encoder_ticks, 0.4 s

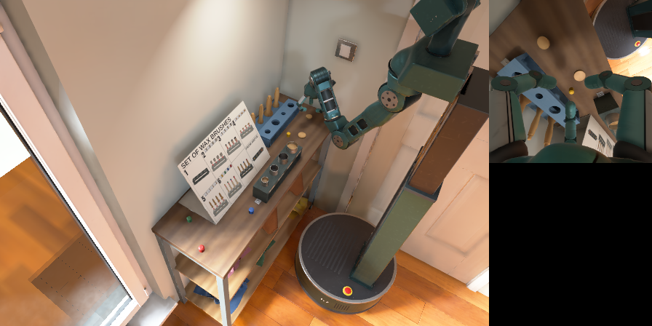R joints 19 18 124 -28 -109 -153, 421 -173 134, 0 0 -100, -44 90 0, 48, tips 0 -32 137, 28 16 137, -28 16 137. Torso joints 690. Base. Camera 18 1042 1233, 34 -54 -77, -84 -54 1
2269,2253,3455,1725,813,311,48,0,-32,137,28,16,137,-28,16,137,690,0,0,2048

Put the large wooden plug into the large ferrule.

2195,2129,3410,1766,978,356,49,0,-32,137,28,16,137,-28,16,137,690,0,0,2048
